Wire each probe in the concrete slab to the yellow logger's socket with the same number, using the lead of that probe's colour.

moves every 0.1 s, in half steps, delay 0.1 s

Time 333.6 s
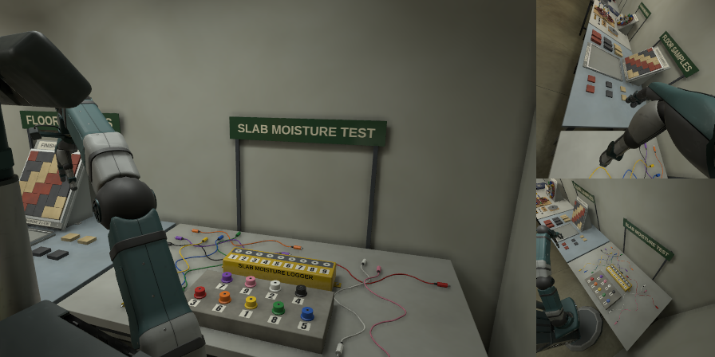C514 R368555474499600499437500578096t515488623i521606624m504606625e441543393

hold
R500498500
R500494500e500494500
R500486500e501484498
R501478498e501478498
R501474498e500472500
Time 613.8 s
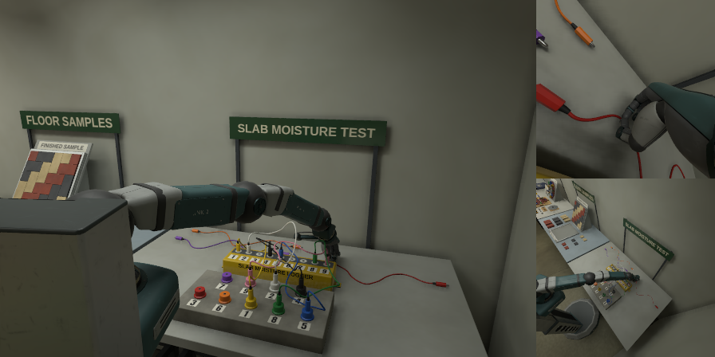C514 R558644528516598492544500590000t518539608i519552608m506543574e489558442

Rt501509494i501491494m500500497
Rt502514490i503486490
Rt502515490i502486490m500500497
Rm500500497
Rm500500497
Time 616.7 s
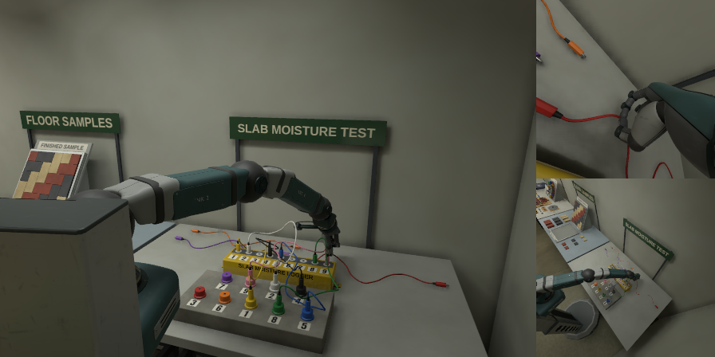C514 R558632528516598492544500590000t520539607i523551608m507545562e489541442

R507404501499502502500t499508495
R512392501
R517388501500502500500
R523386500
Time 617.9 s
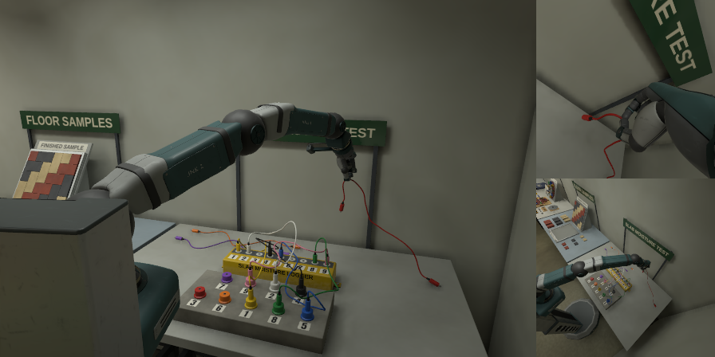C514 R569565530524597500546488588000t517539607i519552608m507545562e488515436

R490388513513498490500
R487388513514498488500
R485388513515496487500
R478392516514496488500
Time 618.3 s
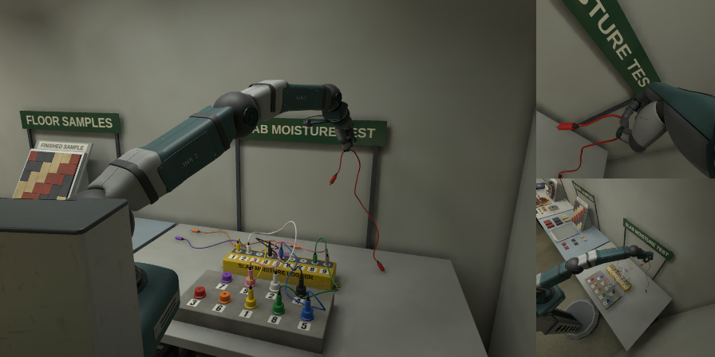C514 R568540533532594510544476587000t517539607i519552608m507545562e484506434

R467400520511494489500
R449420526507492495500
R428440530501490498500t501510495i502491495
R410466534495488503500t501511494i502490494
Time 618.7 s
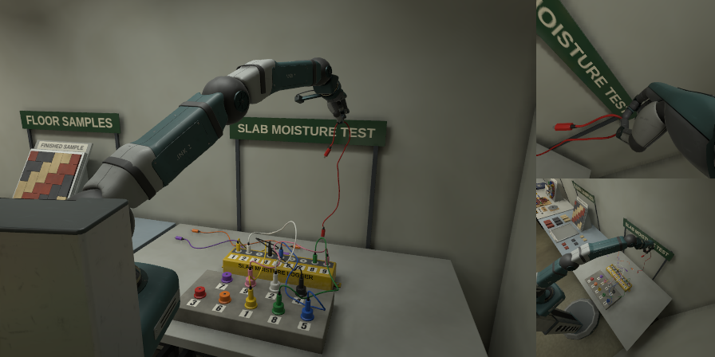C514 R561519537538591519538466586000t517539607i519552608m507545562e479500433

R396484535492486507500t501508495i501493495
R392494537489484507500
R390498536489484507500t501510494i502491494
R389500538491484505500t501509495i502492495
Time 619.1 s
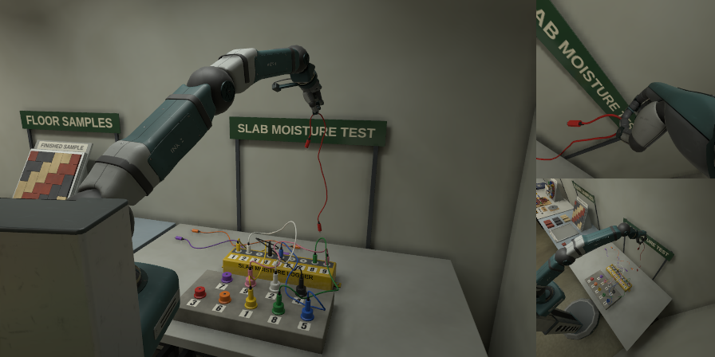C514 R540514544532593518530472591000t517539607i519552608m507545562e472495434

R388500536491484505500t501508495
R388500536492482504500
R389500538495482503500
R388500536496484502500
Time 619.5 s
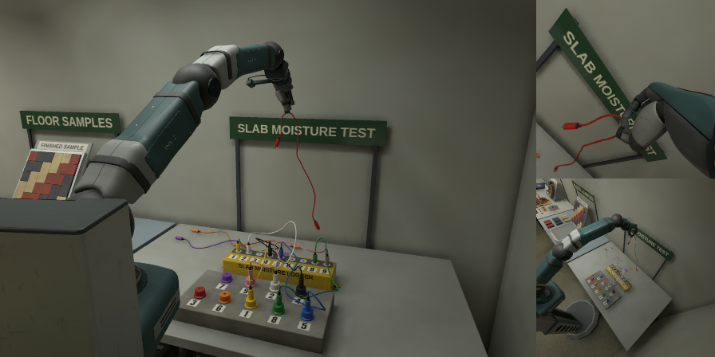C514 R513514552527595516517479596000t517539607i519552608m507545562e462493438

R388500536499484502500
R388500536500482500500
R388500536500482500500
R388500536500484500500
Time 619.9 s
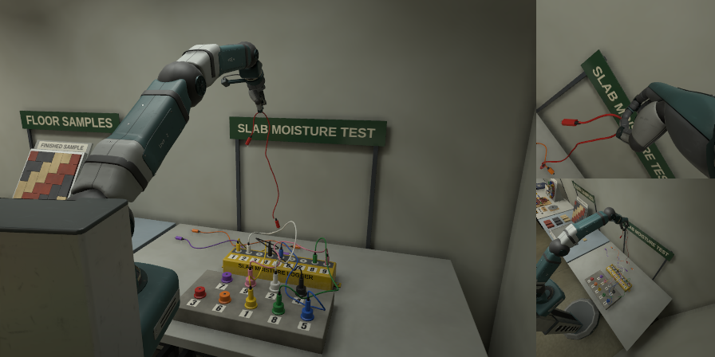C514 R492515559524595518506480598000t517539607i519552608m507545562e455493440

R386500535499484502500
R387504531500484500500
R386510525500482500500
R385514514497484500500
